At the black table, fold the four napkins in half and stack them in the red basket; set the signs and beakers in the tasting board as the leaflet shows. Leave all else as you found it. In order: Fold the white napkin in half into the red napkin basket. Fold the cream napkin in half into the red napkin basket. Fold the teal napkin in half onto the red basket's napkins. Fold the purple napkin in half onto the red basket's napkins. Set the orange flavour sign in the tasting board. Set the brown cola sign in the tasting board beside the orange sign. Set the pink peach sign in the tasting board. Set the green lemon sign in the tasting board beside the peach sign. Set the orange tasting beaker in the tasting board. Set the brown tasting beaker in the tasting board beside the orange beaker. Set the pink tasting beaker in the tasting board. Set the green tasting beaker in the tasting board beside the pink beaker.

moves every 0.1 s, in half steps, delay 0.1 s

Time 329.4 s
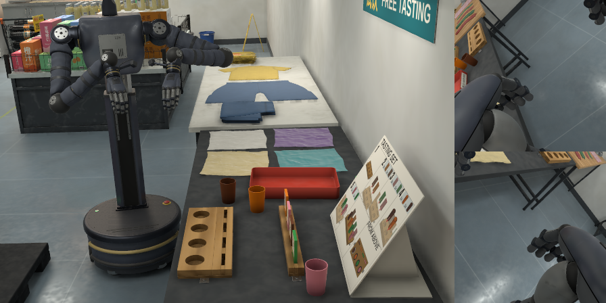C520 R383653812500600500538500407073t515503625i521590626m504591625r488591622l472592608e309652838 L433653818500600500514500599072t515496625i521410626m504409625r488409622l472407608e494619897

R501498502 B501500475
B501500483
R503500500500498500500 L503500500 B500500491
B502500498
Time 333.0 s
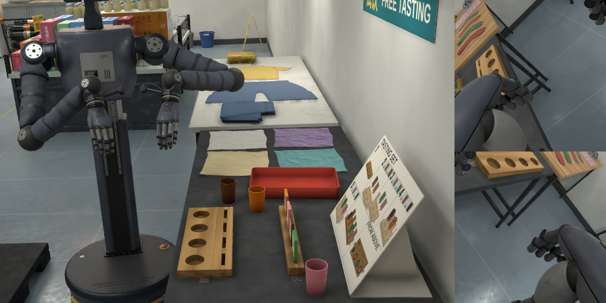C520 R396653690500600500540500409073t515503625i521590626m504591625r488591622l472592608e321651715 L445653698500600500510500599072t515496625i521410626m504409625r488409622l472407608e505618779

L503500500 B509500556
B510501561
B511501566
B511501570
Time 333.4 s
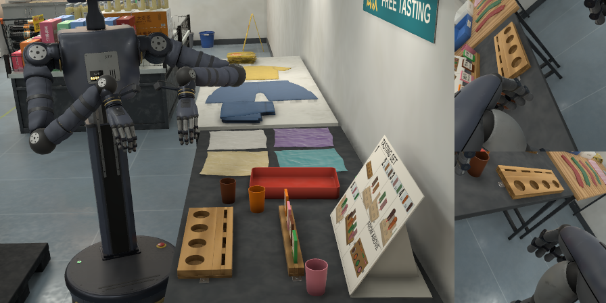C520 R414653692500600500555500416073t515503625i521590626m504591625r488591622l472592608e336651704 L461653708500600500494500600072t515496625i521410626m504409625r488409622l472407608e507618798

B511501574
B512501577
B513501580
R501500502 B513501582
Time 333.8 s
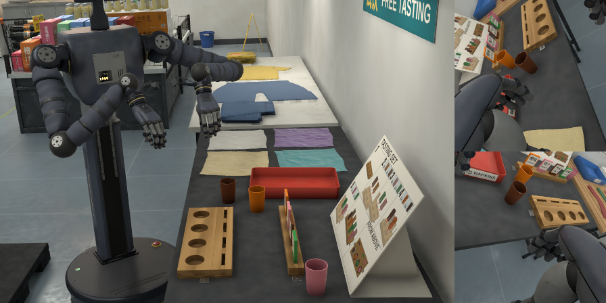C520 R437653700500600500572500431073t515503625i521590626m504591625r488591622l472592608e358651694 L479653726500600500472500596072t515496625i521410626m504409625r488409622l472407608e504618823

B513501584
B514501585
B514501586
B513501585
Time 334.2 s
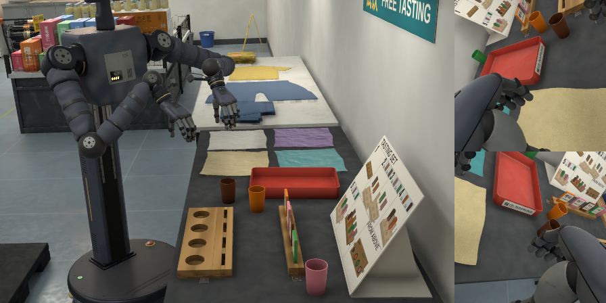C520 R460653714500600500587500451073t515503625i521590626m504591625r488591622l472592608e385651688 L495653749500600500449500586072t515496625i521410626m504409625r488409622l472407608e494618850

B513501584
B513501583
L498500501 B513501582
B512501579
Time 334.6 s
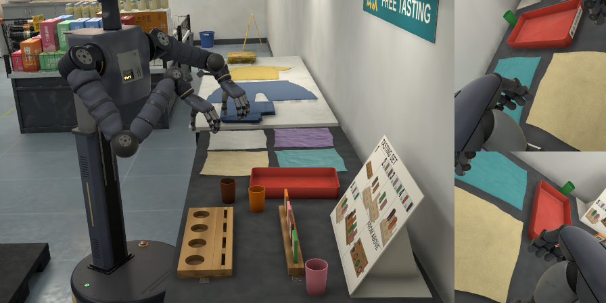C520 R479653734500600500597500474073t515503625i521590626m504591625r488591622l472592608e413651690 L504653777500600500429500571072t515496625i521410626m504409625r488409622l472407608e478618874

B512501575
B512501571
B511501568
B510501563
